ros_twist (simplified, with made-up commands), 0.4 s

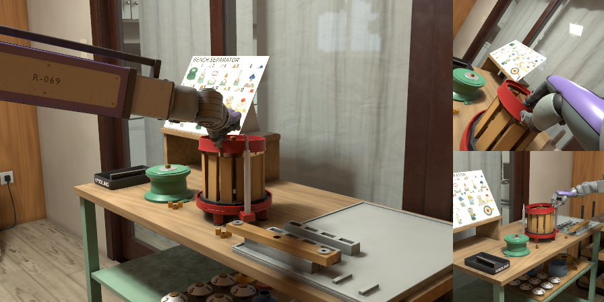R 714 112 222, 36 39 -85, 66 54 53, 1, tips 16 37 121, 23 55 121, 8 51 122, -8 29 64, -18 31 57. Base. Camera -13 -948 456, 56 80 -20, 82 -58 -2

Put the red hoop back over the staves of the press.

twist: {linear: {x: -0.007, y: -0.007, z: -0.029}, angular: {x: 0.00, y: -0.01, z: 0.00}}
gripper: {position: 0.000}
thumb: {thumb_x: 0.000, thumb_y: 0.000, thumb_z: 0.000}
index: {index_x: 0.002, index_y: 0.004, index_z: 0.002}
middle: {middle_x: 0.000, middle_y: 0.000, middle_z: 0.000}
ring: {ring_x: 0.000, ring_y: 0.000, ring_z: 0.000}
little: {little_x: 0.000, little_y: 0.000, little_z: 0.000}
cmd_vel: {linear: {x: 0.000, y: 0.000}, angular: {z: 0.000}}
